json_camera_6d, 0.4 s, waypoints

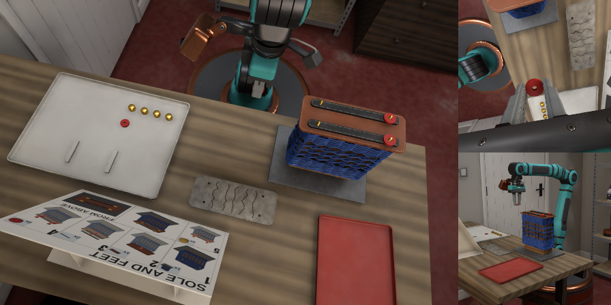R 65 -145 662, -6 41 91, -24 88 -41, 26. Base. Camera 826, 5 -40 -91
{"arm": {"position": [0.065, -0.145, 0.662], "rotation": [0.970, 0.240, -0.045, -0.237, 0.881, -0.409], "gripper": 0.026}, "base": [0.000, 0.000, 0.000]}

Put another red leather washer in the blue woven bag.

{"arm": {"position": [0.178, -0.129, 0.657], "rotation": [0.973, 0.226, -0.055, -0.229, 0.887, -0.402], "gripper": 0.000}, "base": [0.000, 0.000, 0.000]}
